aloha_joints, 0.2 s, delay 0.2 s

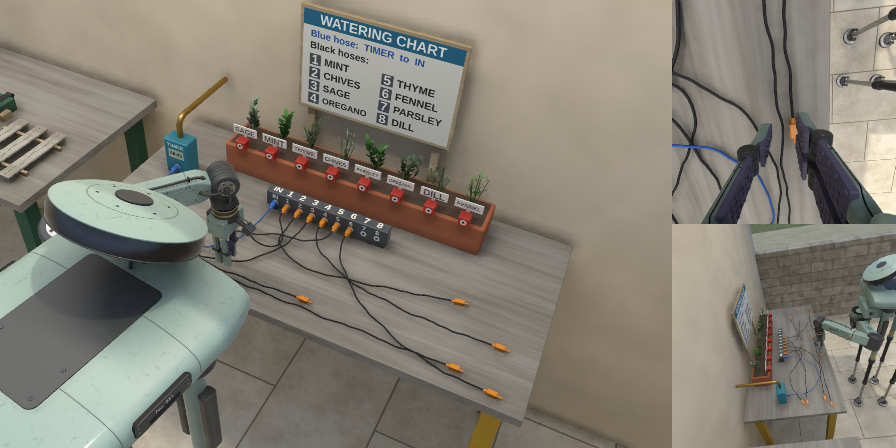R joints -94 104 74 127 -111 -94 -127, 548 169 81, 1 0 -100, -100 -4 -1, 26. Torso joints 592. Base. Camera -370 -658 1320, 64 36 -67, 54 -84 6
[-1.645, 1.815, 1.285, 2.209, -1.933, -1.638, -2.223, 0.22, 0.592, 0.000, 0.000, 0.000]

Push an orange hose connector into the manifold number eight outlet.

[-1.700, 1.801, 1.305, 2.239, -1.923, -1.624, -2.297, 0.22, 0.592, 0.000, 0.000, 0.000]
